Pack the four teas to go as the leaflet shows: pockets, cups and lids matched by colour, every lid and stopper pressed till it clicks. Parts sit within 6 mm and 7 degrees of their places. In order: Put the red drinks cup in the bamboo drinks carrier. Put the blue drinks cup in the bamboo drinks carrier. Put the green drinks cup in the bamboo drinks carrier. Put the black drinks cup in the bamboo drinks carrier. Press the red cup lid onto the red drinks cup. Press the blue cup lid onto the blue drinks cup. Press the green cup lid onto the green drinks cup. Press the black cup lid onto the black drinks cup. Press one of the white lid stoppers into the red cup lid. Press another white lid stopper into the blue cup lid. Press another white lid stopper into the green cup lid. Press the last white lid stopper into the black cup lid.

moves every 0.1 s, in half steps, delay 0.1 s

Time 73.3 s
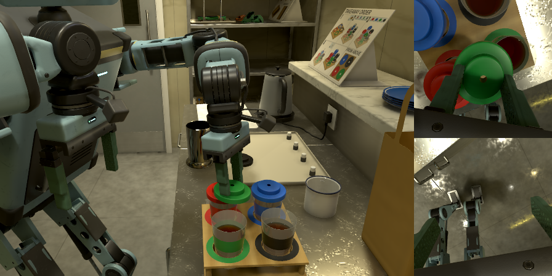C523 R449566361500600500469500405110e400520300 L508589390510599493445499416045e498528470

L491522446500500498500
L496530467
L498534486
L499534494
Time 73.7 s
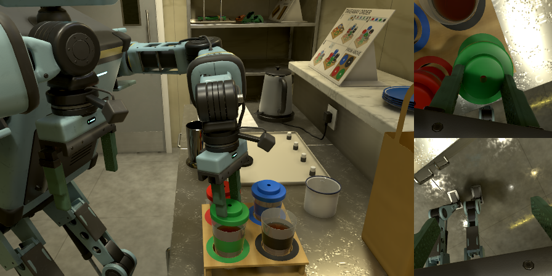C523 R449566361500600500469500405110e400520300 L507596381510599493445500416046e494533461

L500528498500500500506
L500520500
L500518500
L500522500
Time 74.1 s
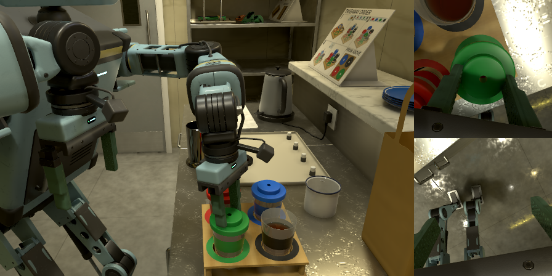C523 R449566361500600500469500405110e400520300 L507599381511599493445500416048e494535461

L502522500
L502522500
hold
L502522500500500502490
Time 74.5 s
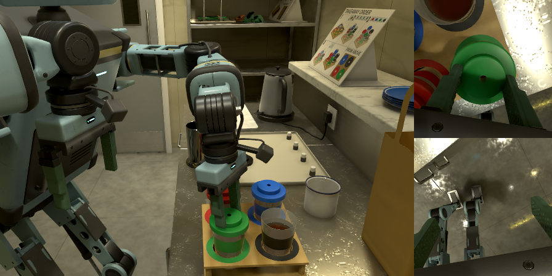C523 R449566361500600500469500405110e400520300 L506599381511599493445500416049e494535460

L502520500500500502510
L502512500500500502508e502498500
L502502500500500500507
L502498502500500500500
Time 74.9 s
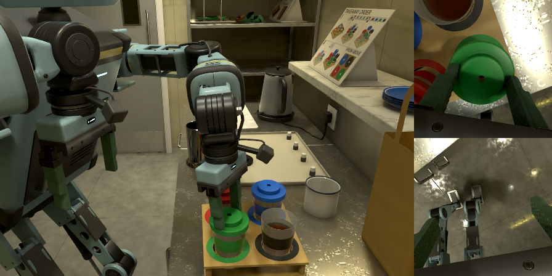C523 R449566360500600500469500405110e400521300 L506599381510599493445500416062e494534460

hold
hold
L500496500
L500480500
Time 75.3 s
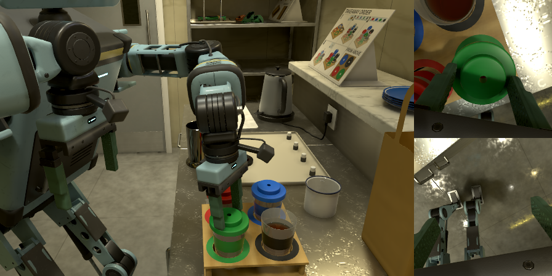C523 R449566361500600500469500405110e400521300 L507598381510599493445500416062e494534461

L501460506
L503440525
L504432547500500500508
L509458576500504500500e526466580
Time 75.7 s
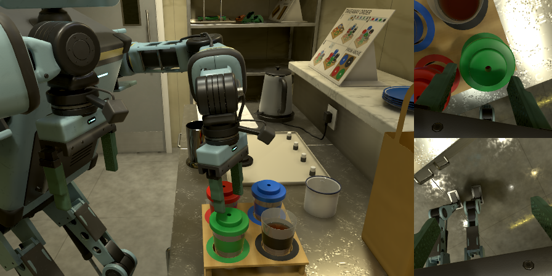C523 R449566360500600500469500405110e400521300 L507585388511599493445500417070e497528467

L510490598498508498500
L513512606498508498500
L513522606498508498500
L511526606500508500500e513506606
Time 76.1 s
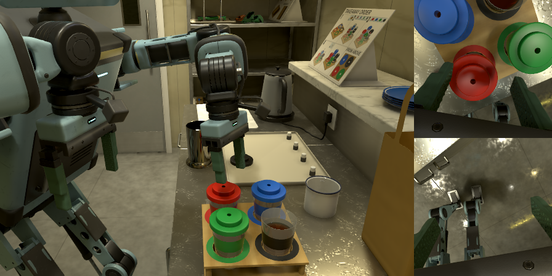C523 R449566361500600500469500405110e400521300 L510587408512599490441500420070e503526490

L511524606500506500500
L511522606498506498500
L511524606498506498500
L513524606498506498500
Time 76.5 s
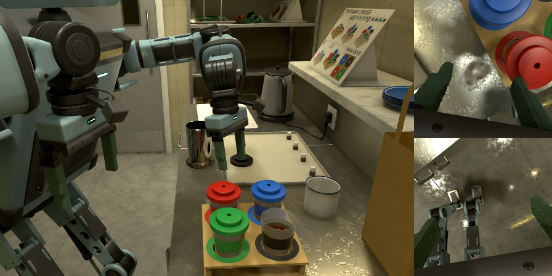C523 R449566361500600500469500405110e400521300 L512593434513598488436499423070e502529513

L513524606498506498500e472508609
L511524604500508498500
L511522604500508498500
L511524606498506500500
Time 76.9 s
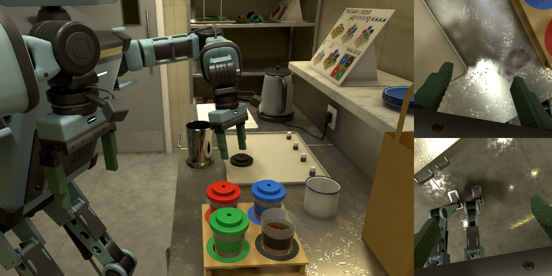C523 R449566360500600500469500405110e400520300 L515598457514598486432500427070e495532536

L513522606498506498500
L513524606498506498500
L513524606498506498500
L513522606498506498500
